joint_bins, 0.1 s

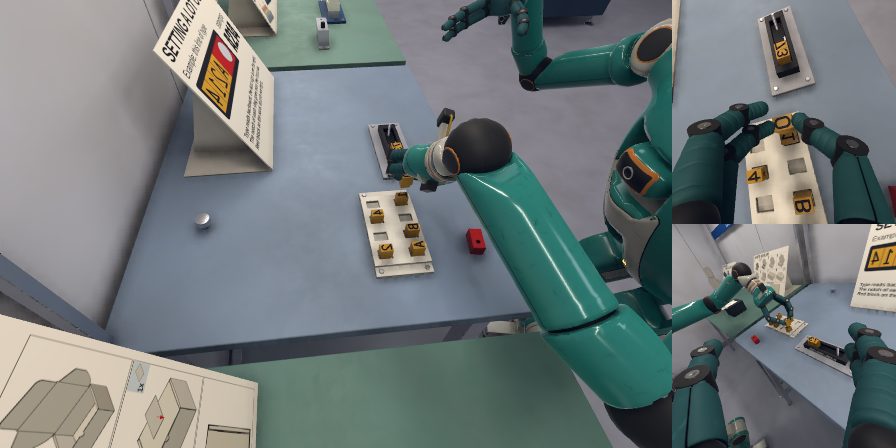R joints 45 53 32 124 -72 78 -93, 454 -217 230, 41 88 -23, 85 -46 -23, 126, tips 0 -75 146, 12 74 147, -12 74 147. L joints 84 60 -36 102 -87 70 -129, 569 69 82, 22 -64 -74, -96 -2 -26, 19, tips 0 16 146, 12 -24 146, -12 -16 148. Torso joints 380. Base. Camera 628 551 495, 10 -63 -77, -99 -16 0

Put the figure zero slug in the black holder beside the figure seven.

128 128 128 128 128 128 128 255 128 128 128 128 128 128 128 128 128 136 117 122 122 120 127 135 9 128 128 128 128 128 128 128 128 128 128 128 128 128
